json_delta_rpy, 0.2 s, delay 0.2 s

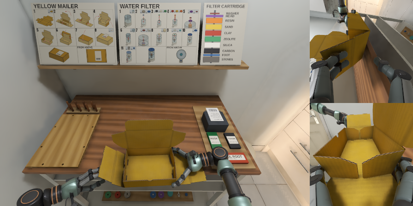R 439 -75 892, -4 96 -28, 100 4 0, 126, tips 0 -88 137, 12 82 140, -12 82 142. L 374 234 915, 47 -84 -27, -13 24 -96, 60, tips 0 38 145, 12 -41 147, -12 -37 147. Base. Head 0 41. Camera 136 1 1563, 75 0 -66, 0 -100 0

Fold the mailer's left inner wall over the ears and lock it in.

{"right": {"thumb": {"thumb_x": 0.0, "thumb_y": 8.0, "thumb_z": 3.1}, "index": {"index_x": 0.0, "index_y": -6.8, "index_z": 3.4}, "middle": {"middle_x": 0.0, "middle_y": -7.1, "middle_z": 2.6}}, "left": {"grip": 0.47}}
